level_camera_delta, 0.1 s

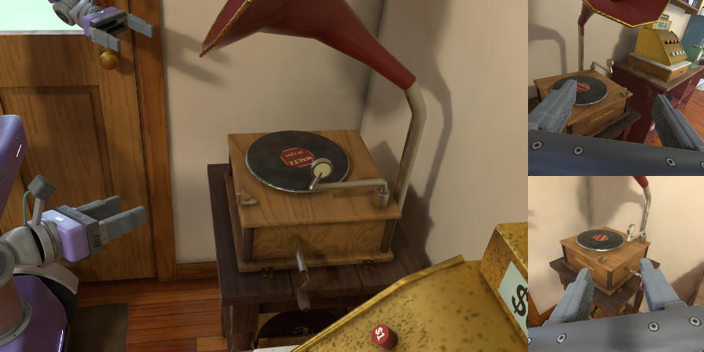R -191 571 655, 68 15 71, 73 -25 -64, 59. L -284 521 1223, 80 7 -60, -60 3 -80, 94. Camera 772, 3 60 80, 100 -5 0

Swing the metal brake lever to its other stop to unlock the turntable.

R524520545498509511460 L500500500
